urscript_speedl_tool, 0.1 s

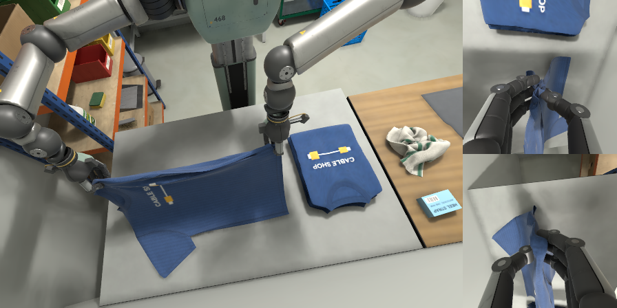R -519 654 219, 3 99 -15, -17 16 97, 2, tips 0 -8 144, 23 4 145, 0 12 147, -23 6 145. L 82 652 321, 3 99 -15, 16 -16 -97, 6, tips 0 9 142, 23 -9 145, 0 -14 146, -23 -11 145. Base. Camera 1709, -9 90 42, 99 10 0

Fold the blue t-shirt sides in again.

speedl(in_tool([-0.003, -0.049, -0.035, 0.06, -0.07, 0.02]), a=5) # right
rq_move(255) # right
set_thumb([0.000, 0.000, 0.000]) # right
set_index([0.000, 0.000, 0.000]) # right
set_middle([0.000, 0.000, 0.000]) # right
set_ring([0.000, 0.000, 0.000]) # right
speedl(in_tool([-0.004, 0.051, -0.041, 0.00, 0.00, 0.00]), a=5) # left
rq_move(255) # left
set_thumb([0.000, 0.000, 0.000]) # left
set_index([0.000, 0.000, 0.000]) # left
set_middle([0.000, 0.000, 0.000]) # left
set_ring([0.000, 0.000, 0.000]) # left
set_base([0.000, 0.000, 0.00])
